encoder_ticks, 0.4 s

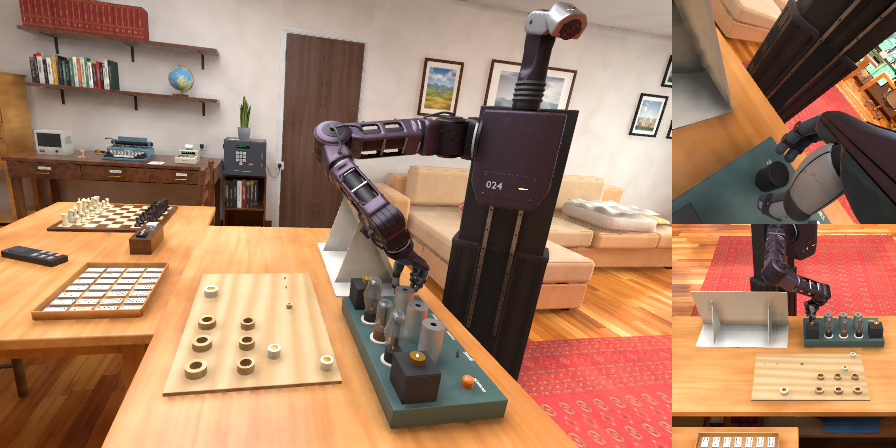R joints 85 55 -123 119 109 -60 -101, 281 -177 880, 0 0 -100, -86 50 0, 41, tips 12 13 104, 20 66 105, 6 66 105, -8 34 53, -18 33 49. Torso joints 724. Base. Camera 1074 27 1259, -85 -44 -28, -48 88 8
3010,2677,651,3398,3290,1364,899,41,12,13,104,20,66,105,6,66,105,-8,34,53,-18,33,49,724,0,0,2048

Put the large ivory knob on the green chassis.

3100,2753,656,3464,3333,1358,994,46,12,9,104,20,68,105,6,69,105,-8,34,55,-18,33,49,724,0,0,2048
